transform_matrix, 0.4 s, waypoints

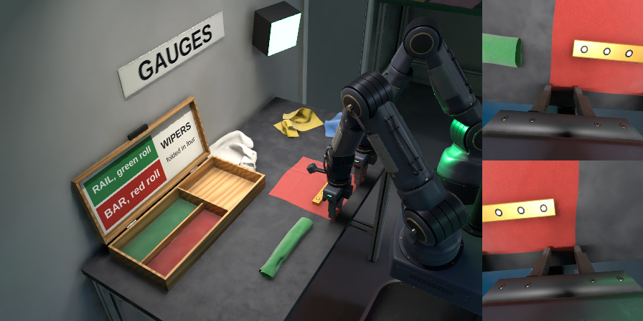R 362 -121 26, 0 0 -100, -1 -100 0, 42. L 365 74 27, 0 0 -100, -1 -100 0, 42. Base. Camera -31 1070 1068, 48 -63 -62, -82 -56 -7
right matrix: 1.000 -0.008 -0.001 0.362 -0.008 -1.000 0.000 -0.121 -0.001 0.000 -1.000 0.026; gripper: 0.042
left matrix: 1.000 -0.009 -0.002 0.365 -0.009 -1.000 0.000 0.074 -0.002 0.000 -1.000 0.027; gripper: 0.042
base: 0.000 0.000 0.000

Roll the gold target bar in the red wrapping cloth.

right matrix: 1.000 -0.008 -0.001 0.362 -0.008 -1.000 0.000 -0.120 -0.001 0.000 -1.000 0.013
left matrix: 1.000 -0.009 -0.002 0.365 -0.009 -1.000 0.000 0.074 -0.002 0.000 -1.000 0.013
